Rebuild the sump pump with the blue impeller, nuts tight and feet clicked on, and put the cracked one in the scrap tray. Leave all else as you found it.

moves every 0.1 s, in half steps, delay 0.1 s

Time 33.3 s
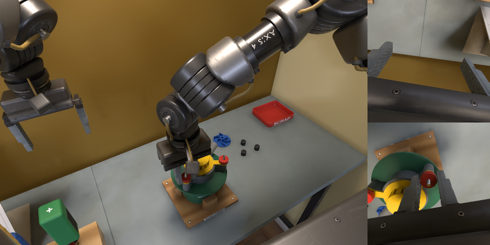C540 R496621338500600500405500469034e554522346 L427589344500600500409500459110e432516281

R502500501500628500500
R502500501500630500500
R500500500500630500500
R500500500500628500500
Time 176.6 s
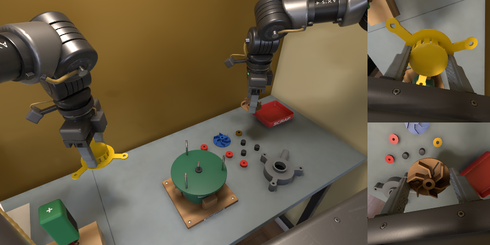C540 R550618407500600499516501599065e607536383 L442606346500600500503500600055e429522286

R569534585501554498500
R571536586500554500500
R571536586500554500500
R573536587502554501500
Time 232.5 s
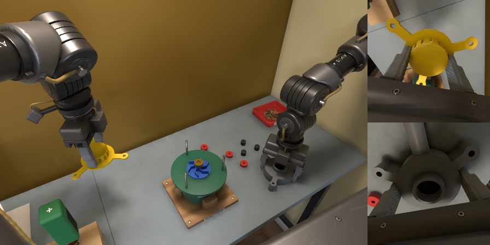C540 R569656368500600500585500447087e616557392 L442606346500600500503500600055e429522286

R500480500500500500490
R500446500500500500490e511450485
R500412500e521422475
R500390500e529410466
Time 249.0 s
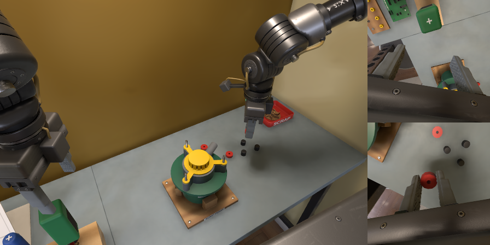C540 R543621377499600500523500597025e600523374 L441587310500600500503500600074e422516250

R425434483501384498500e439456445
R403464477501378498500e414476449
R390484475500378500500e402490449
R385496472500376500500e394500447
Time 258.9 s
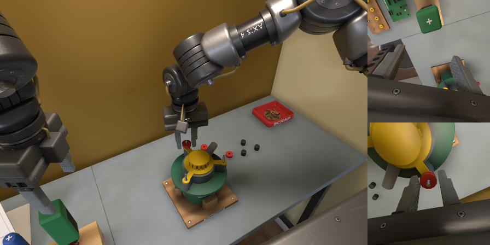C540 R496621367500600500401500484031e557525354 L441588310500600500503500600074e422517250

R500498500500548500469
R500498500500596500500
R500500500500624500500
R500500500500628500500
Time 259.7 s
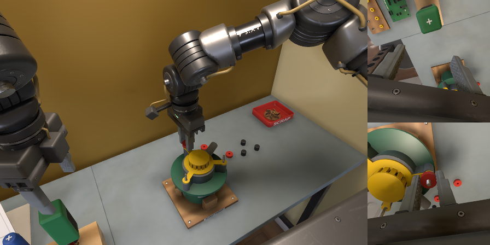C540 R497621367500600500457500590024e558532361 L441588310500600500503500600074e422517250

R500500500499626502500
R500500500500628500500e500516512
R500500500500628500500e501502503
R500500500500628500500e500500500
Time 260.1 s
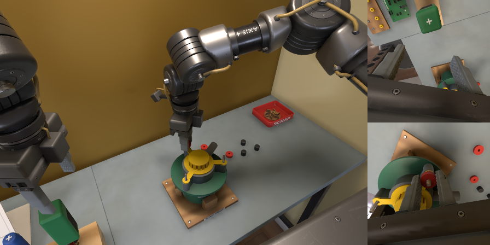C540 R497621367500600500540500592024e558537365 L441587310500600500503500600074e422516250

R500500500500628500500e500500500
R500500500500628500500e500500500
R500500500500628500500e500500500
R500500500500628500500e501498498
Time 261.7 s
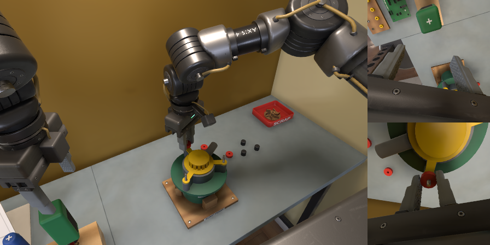C540 R497621367500600500434500425024e557538365 L441588310500600500503500600074e422516250

hold
hold
R500500500500500500500
R500500500500474500510
R500500500500428500507e500482488
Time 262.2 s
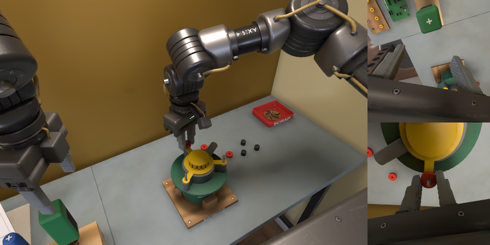C540 R497621367500600500429500429024e558539366 L441588310500600500503500600074e422516250

R500500500500388500500
R500500500500374500500
R500500500500372500500e501470478
R501500498500372500500
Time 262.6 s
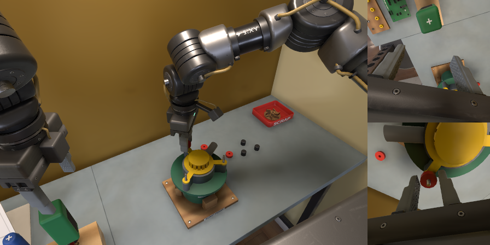C540 R496621367500600500484500401031e558535363 L441588310500600500503500600074e422516250

R500498500500372500500
R500498500500372500500
R500500500500374500500e497472473
R502500501500374500500e499480481
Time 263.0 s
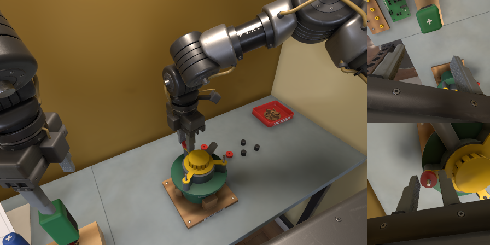C540 R496621367500600500565500424031e557530359 L441588310500600500503500600074e422517250

R502498501500372500500e501492494
R501500498500372500500e502500501
R500500500500374500500e502500501
R500500500500372500500e500500500
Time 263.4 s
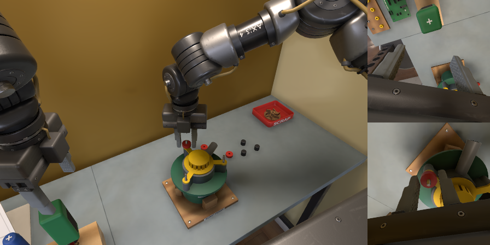C540 R497621367500600500600500501031e557527356 L441588310500600500503500600074e422516250

R500500500500370500500e502500501
R500500500500372500500e500500500
R500500500500374500500e500500500
R500500500500372500500e500498500
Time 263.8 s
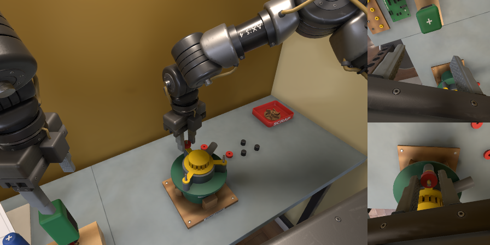C540 R497621367500600500564500577031e557527356 L441588310500600500503500600074e422516250

R500500500500372500500e502498501
R500500500500372500500e502500501
R500500500500372500500e503500499
R500500500500370500500e501498498
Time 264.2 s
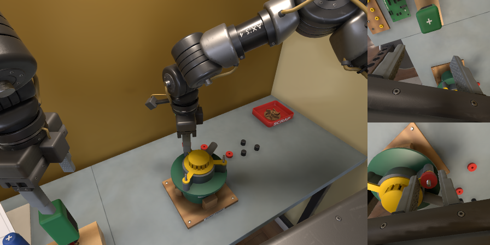C540 R496621367500600500494500600031e557527356 L441588310500600500503500600074e422516250

R502498501500372500500e501498498
R500498500500374500500e501500503
R500500500500372500500
R500500500500374500500
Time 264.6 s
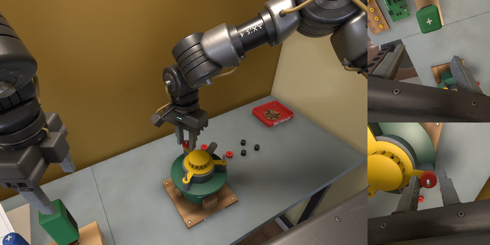C540 R496621367500600500413500550031e557527356 L441588310500600500503500600074e422516250

R501500498500398500500
R501498498500444500500
hold
hold
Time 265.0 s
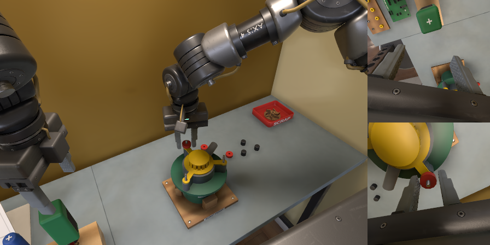C540 R496621367500600500401500485031e556524353 L441588310500600500503500600074e422516250

hold
R500500500500548500469
R500500500500596500500
R500500500500626500500
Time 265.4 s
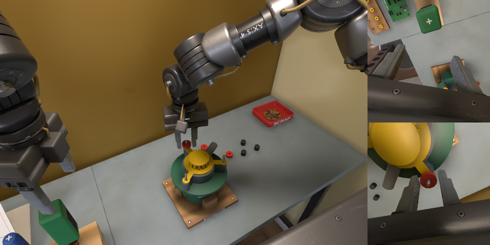C540 R496621367500600500400500493027e556524353 L441588310500600500503500600074e422516250

R500500500500630500500
R500500500500628500500
R500500500500628500500
R500500500499626502500
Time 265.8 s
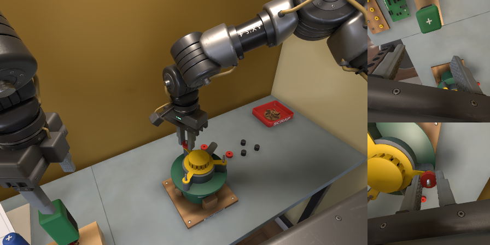C540 R497621367500600501430500572023e557529359 L441588310500600500503500600074e422516250

R500500500499628502500
R500500500499628502500
R500500500500628500500
R500500500500628500500e500518512
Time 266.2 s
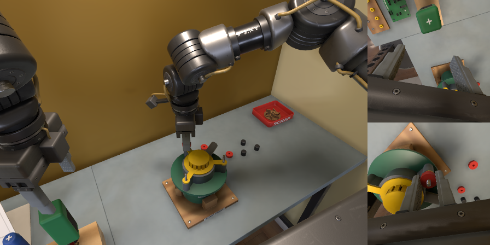C540 R497621367500600500509500600023e558535363 L441588310500600500503500600074e422516250

R500500500500626500500e502502501
R500500500500628500500e502496497
R500500500500626500500e500500500
R500500500500626500500e502500501
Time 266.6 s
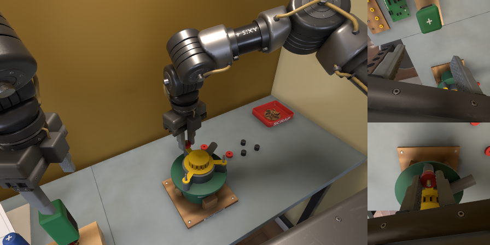C540 R497621367500600500582500557023e557537364 L441588310500600500503500600074e422516250

R500500500500630500500e502500501
R500500500500628500500e500500500
R500500500500628500500e500500500
R500500500500626500500e499502502
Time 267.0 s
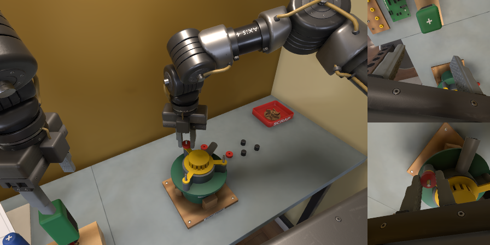C540 R497621367500600500596500474023e558537365 L441588310500600500503500600074e422516250

R500500500500628500500e500500500
R500500500500630500500e499498497
R500500500500628500500e500502500
R500500500500628500500e500500500
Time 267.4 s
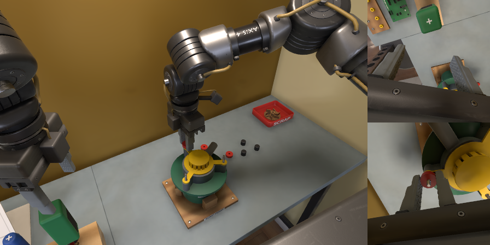C540 R497621367500600500543500410023e558537365 L441588310500600500503500600074e422516250

R500500500500628500500e500498500
R500500500500628500500e499502502
R500500500500620500500
R500500500500580500500
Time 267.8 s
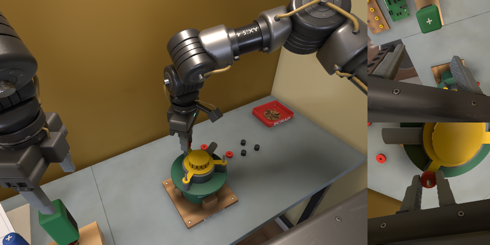C540 R497621367500600500458500409023e558537365 L441587310500600500503500600074e422516250

R500500500500534500500
hold
hold
hold
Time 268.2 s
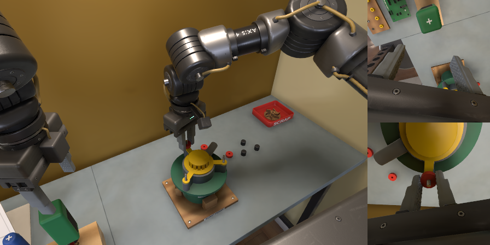C540 R497621367500600500429500429023e557539366 L441588310500600500503500600074e422516250

R500500500500452500510
R500500500500402500508e502476485
R500500500500374500500
R500500500500374500500
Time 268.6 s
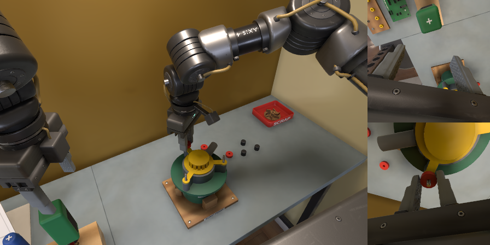C540 R497621367500600500464500407031e558537365 L441588310500600500503500600074e422516250

R500500500500374500500e500470479
R502500501500372500500
R502498501500372500500
R501500498500372500500e499472474
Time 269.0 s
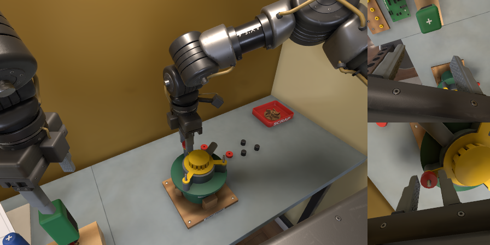C540 R497622367500600500547500412031e557532361 L441588310500600500503500600074e422516250

R500500500500372500500
R500500500500372500500e498484483
R500498500500372500500e499498497
R500500500500372500500e501502503
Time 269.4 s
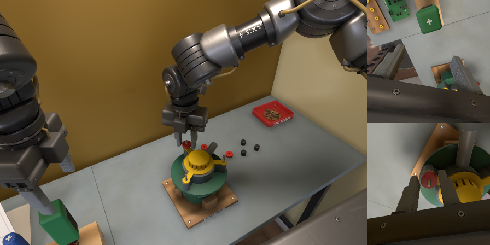C540 R497621367500600500598500479031e557527356 L441588310500600500503500600074e422516250

R500500500500370500500e501502503
R500500500500372500500
R500500500500374500500e501498498
R500498500500372500500e503502504
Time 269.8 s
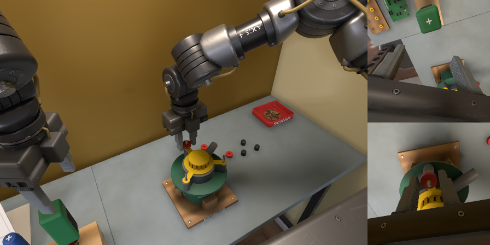C540 R496622367500600500579500561031e557527356 L441588310500600500503500600074e422516250

R500500500500372500500e503504506
R502500501500372500500e501498498
R502500501500372500500e501498498
R501500498500372500500e502500501
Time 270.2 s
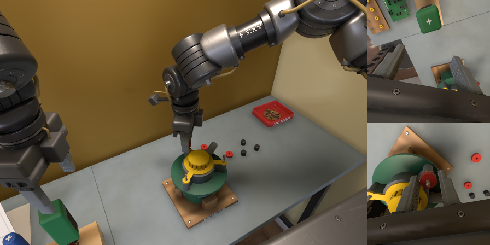C540 R497622367500600500504500600031e557527356 L441588310500600500503500600074e422516250

R500500500500372500500e500500500
R500500500500372500500e500500500
R500500500500372500500e498500499
R500498500500372500500e500500500
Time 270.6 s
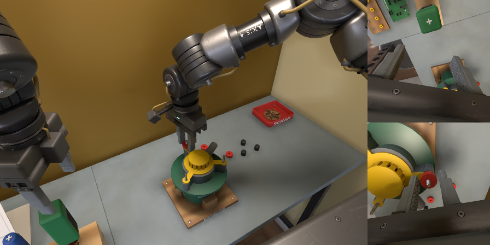C540 R497622367500600500426500568031e557527356 L441588310500600500503500600074e422516250

R500500500500372500500
R500498500500378500500
R501500498500420500500
R501500498500466500500
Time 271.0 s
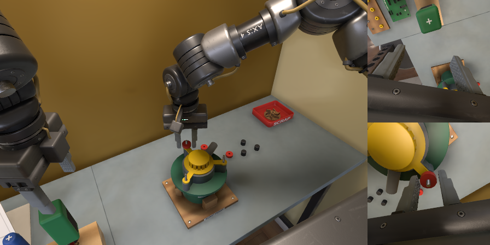C540 R496621367500600500400500491031e557525354 L441588310500600500503500600074e422517250

hold
R501500503500500500500
hold
R500498500
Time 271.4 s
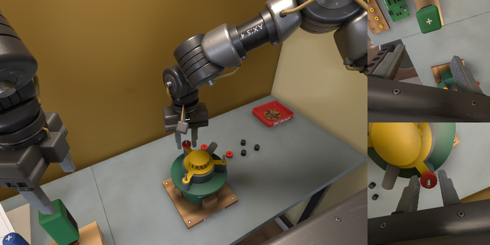C540 R497622367500600500401500484031e557525353 L441588310500600500503500600074e422516250

R501498498500526500469
R501500498500572500500
R500500500500610500500
R500500500498626499500
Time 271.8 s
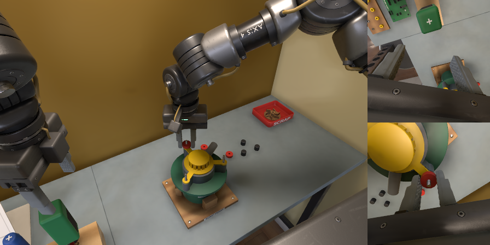C540 R497621367500600500401500514024e557526355 L441588310500600500503500600074e422517250

R500500500500630500500
R500500500500628500500
R500500500500628500500
R500500500500628500500
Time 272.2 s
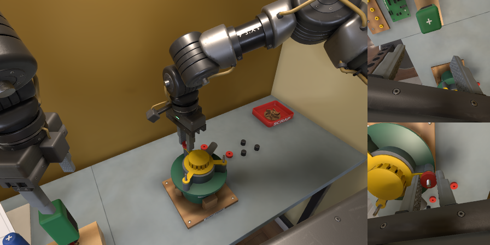C540 R496621367500600500447500585024e557531360 L441588310500600500503500600074e422517250

R500500500500628500500
R500500500500628500500
R500500500500626500500e502516513
R500500500500628500500e503502504
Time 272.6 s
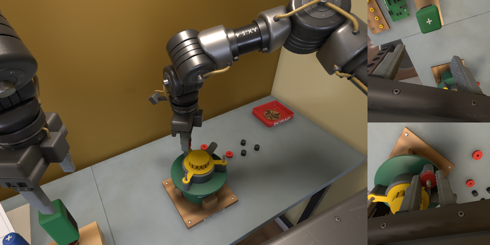C540 R496621367501600500530500595024e557537364 L441588310500600500503500600074e422517250

R500500500500630500500e501502503
R500500500500628500500e502502501
R500500500500626500500e502500501
R500500500502628501500e502500501
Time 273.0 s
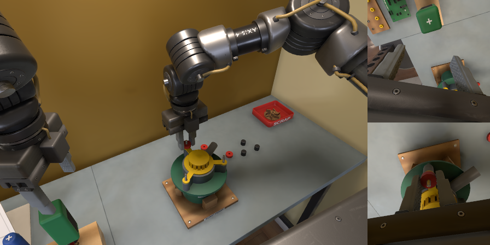C540 R497621367500600500593500538024e557537365 L441588310500600500503500600074e422516250

R500500500502626501500e500498500
R501500498500628500500e500500500
R501500498500628500500e500500500
R500500500500628500500e500500500
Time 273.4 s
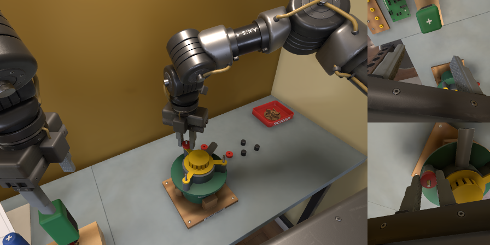C540 R497621367500600500589500454024e557537365 L441588310500600500503500600074e422516250

R500500500500628500500e501498498
R500500500500628500500e500500500
R500500500500626500500e500500500
R500500500500630500500e500500500
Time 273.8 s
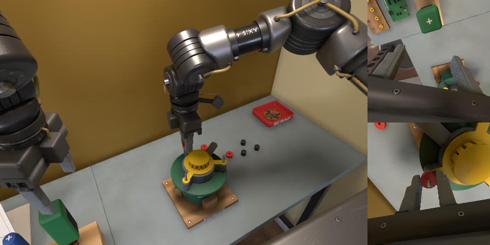C540 R497622367500600500523500403024e558537365 L441587310500600500503500600074e422517250

R500500500500630500500e498500499
R500500500500630500500
R500500500501602498500
R500500500501556498500
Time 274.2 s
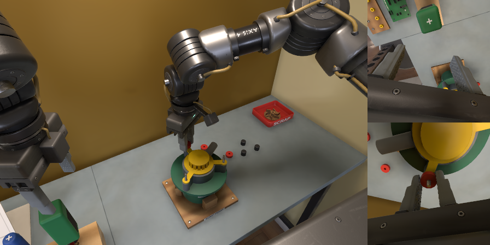C540 R497622367500600500440500420024e558538365 L441588310500600500503500600074e422517250

hold
hold
hold
R500500500500452500510
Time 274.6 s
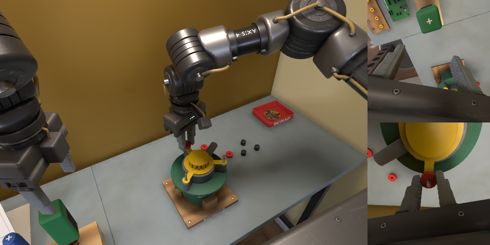C540 R497622367500600500429500429024e557540366 L441587310500600500503500600074e422517250

R500500500500402500507e500474484
R500500500500374500500
R500498500502372501500
R501500498500372500500
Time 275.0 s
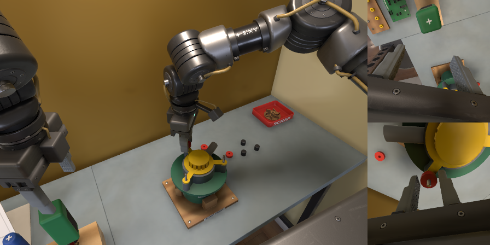C540 R496622367500600500484500401031e558536364 L441588310500600500503500600074e422516250

R502500501500372500500e498470476
R502500501500372500500
R500498500500372500500
R501500498500374500500
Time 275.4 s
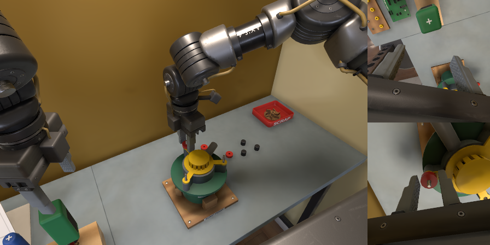C540 R497622367500600500565500424031e557531360 L441588310500600500503500600074e422516250

R500498500500372500500
R500500500499372502500e501492494
R500500500499374502500e501498498
R500500500500372500500e503502504
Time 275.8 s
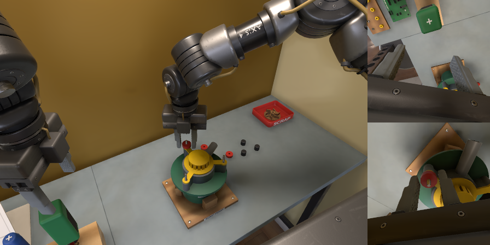C540 R496622367500600500600500501031e557527356 L441588310500600500503500600074e422516250

R502500501500372500500e500500500
R500500500500374500500e501500503
R500500500500374500500e501502503
R500500500500372500500e501498498
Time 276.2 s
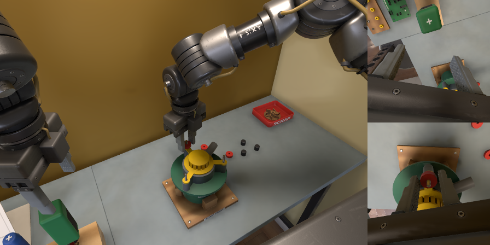C540 R497622367501600500564500577031e557527356 L441587310500600500503500600074e422516250

R500500500500372500500e501498498
R500500500500372500500e502500501
R500498500500372500500e501502503
R500500500500372500500
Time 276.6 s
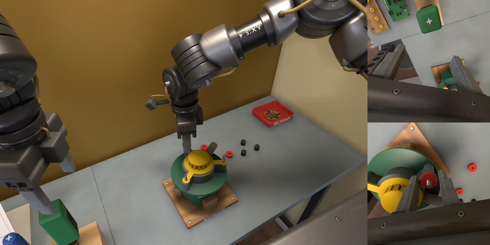C540 R496622367500600500483500598031e557527356 L441588310500600500503500600074e422516250

R500500500500372500500e501498498
R501500498500372500500e501502503
R500498500498372499500e503504506
R502500501498372499500
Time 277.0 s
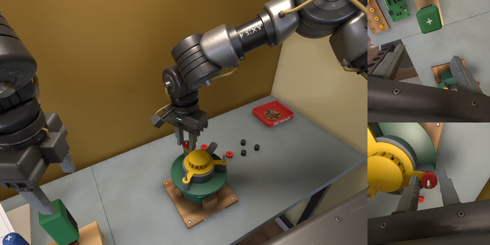C540 R496622367500600500413500550031e557527356 L441588310500600500503500600074e422516250

R500500500500380500500
R501500498500420500500
hold
R502500501
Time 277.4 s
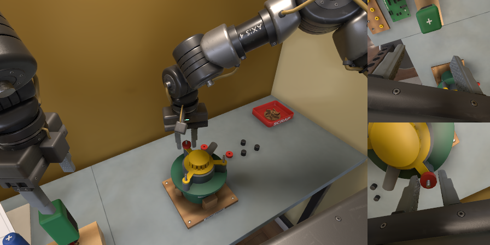C540 R497622367500600500401500485031e556525354 L441588310500600500503500600074e422516250

hold
hold
R500500500500500500500
R500498500500506500469
R500500500500544500500
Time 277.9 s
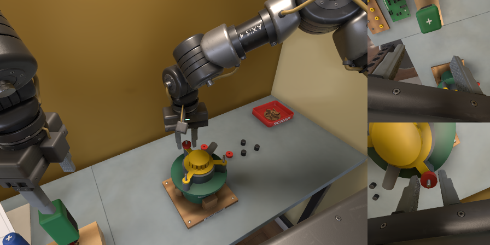C540 R497622367500600500401500484031e556525354 L441588310500600500503500600074e422516250

R500500500500588500500
R500500500499612502500
R500500500500620500500
R500500500500620500500
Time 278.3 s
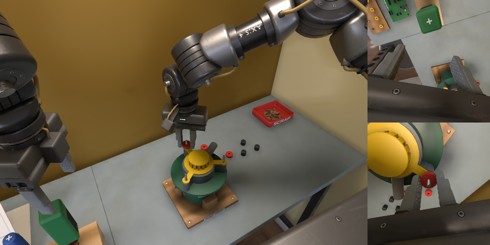C540 R497622367500600500405500531024e557528357 L441588310500600500503500600074e422516250

R500500500502618501500
R500500500500620500500
R500500500500620500500
R500500500500620500500
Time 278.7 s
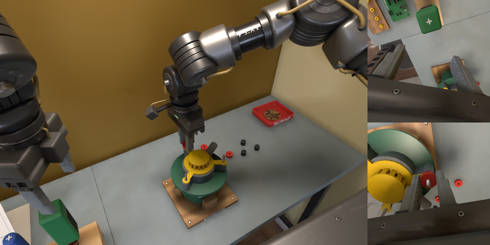C540 R496622367500600500457500590024e557533361 L441588310500600500503500600074e422516250

R500500500500618500500
R500500500500616500500e501516510
R500500500500618500500e502508505
R500500500500620500500e500500500
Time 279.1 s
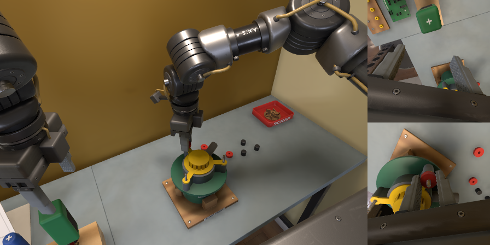C540 R496622367500600500535500593024e558537365 L441588310500600500503500600074e422516250

R500500500500618500500e500498500
R500500500500618500500e500500500
R500500500500618500500e500500500
R500500500500618500500e500502500
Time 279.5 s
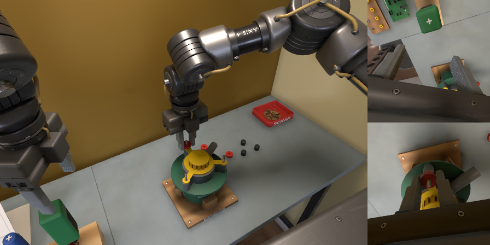C540 R496622367500600500592500539024e558538365 L441587310500600500503500600074e422516250

R500500500500618500500e498500499
R500500500500620500500e498498499
R501500498500620500500e500500500
R500500500500620500500e498500499
